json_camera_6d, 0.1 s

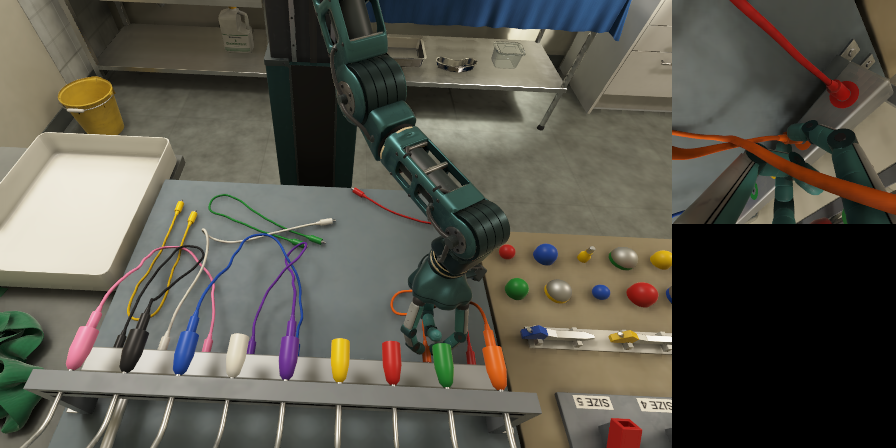R 150 201 632, -12 94 32, 4 33 -94, 21, tips 0 29 106, 12 7 149, -11 7 149. Base. Camera 1526, 3 -61 -79
{"arm": {"position": [0.150, 0.201, 0.632], "rotation": [0.992, 0.100, 0.075, 0.038, 0.331, -0.943], "gripper": 0.021, "thumb": [0.000, 0.029, 0.106], "index": [0.012, 0.007, 0.149], "middle": [-0.011, 0.007, 0.149]}, "base": [0.000, 0.000, 0.000]}

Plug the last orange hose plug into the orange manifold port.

{"arm": {"position": [0.148, 0.208, 0.627], "rotation": [0.993, 0.099, 0.071, 0.036, 0.322, -0.946], "gripper": 0.017, "thumb": [0.000, 0.029, 0.106], "index": [-0.009, -0.005, 0.134], "middle": [0.009, -0.005, 0.134]}, "base": [0.000, 0.000, 0.000]}
